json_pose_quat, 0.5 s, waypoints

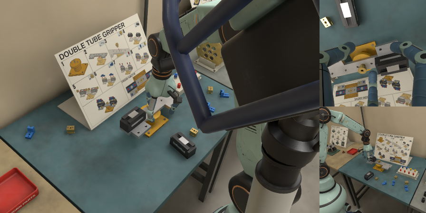R 374 -143 164, -1 0 -100, 76 65 -1, 69, tips 0 -43 147, 37 21 147, -37 22 146. Base. Camera -33 484 889, 39 -61 -69, -79 -60 8
{"arm": {"position": [0.374, -0.143, 0.164], "rotation": [0.007, -0.416, -0.909, 0.002], "gripper": 0.069, "thumb": [0.000, -0.043, 0.147], "index": [0.037, 0.021, 0.147], "middle": [-0.037, 0.022, 0.146]}, "base": [0.000, 0.000, 0.000]}

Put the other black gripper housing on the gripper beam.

{"arm": {"position": [0.286, -0.174, 0.078], "rotation": [0.007, -0.107, -0.994, -0.004], "index": [0.037, 0.021, 0.146], "middle": [-0.037, 0.022, 0.147]}}
